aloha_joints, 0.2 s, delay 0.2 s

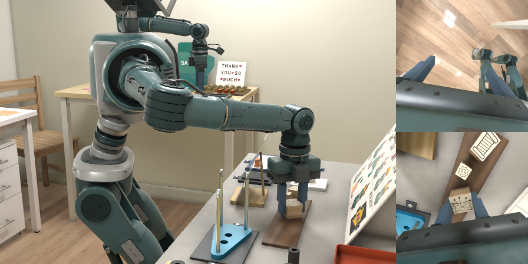R joints 76 81 -87 103 -95 80 -78, 399 -437 32, 0 0 -100, 98 18 0, 37. L joints 37 117 -31 132 112 -82 25, 263 403 184, 0 0 -100, 0 -100 0, 110. Torso joints 384. Base. Camera 102 -1405 473, 8 96 -25, 100 -8 0
[0.647, 2.047, -0.547, 2.296, 1.952, -1.437, 0.428, 1.00, 1.326, 1.406, -1.514, 1.792, -1.651, 1.400, -1.360, 0.34, 0.384, 0.000, 0.000, 0.000]

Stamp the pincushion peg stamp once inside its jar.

[0.646, 2.046, -0.547, 2.296, 1.951, -1.436, 0.428, 1.00, 1.429, 1.373, -1.449, 1.811, -1.603, 1.560, -1.198, 0.00, 0.384, 0.000, 0.000, 0.000]
